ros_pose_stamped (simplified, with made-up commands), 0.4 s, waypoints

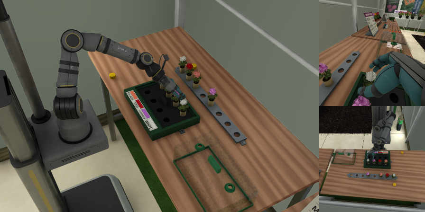R 544 -79 152, 64 -6 -76, -10 -99 0, 51, tips 13 8 104, 18 72 105, 3 71 105. Base. Camera -7 -993 1116, 31 64 -70, 90 -44 -1
pose: {position: {x: 0.5445, y: -0.0790, z: 0.1519}, orientation: {x: 0.937, y: -0.048, z: 0.345, w: 0.016}}
gripper: {position: 0.0514}
thumb: {thumb_x: 0.0126, thumb_y: 0.0075, thumb_z: 0.1043}
index: {index_x: 0.0179, index_y: 0.0717, index_z: 0.1053}
middle: {middle_x: 0.0031, middle_y: 0.0712, middle_z: 0.1049}
base: {forward: 0.0000, left: 0.0000, turn_left: 0.000}

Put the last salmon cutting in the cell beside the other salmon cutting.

pose: {position: {x: 0.6661, y: 0.0316, z: 0.0823}, orientation: {x: 0.938, y: -0.009, z: 0.346, w: 0.003}}
gripper: {position: 0.0518}
thumb: {thumb_x: 0.0127, thumb_y: 0.0068, thumb_z: 0.1045}
index: {index_x: 0.0178, index_y: 0.0718, index_z: 0.1050}
middle: {middle_x: 0.0031, middle_y: 0.0714, middle_z: 0.1049}
base: {forward: -0.0001, left: 0.0001, turn_left: 0.000}
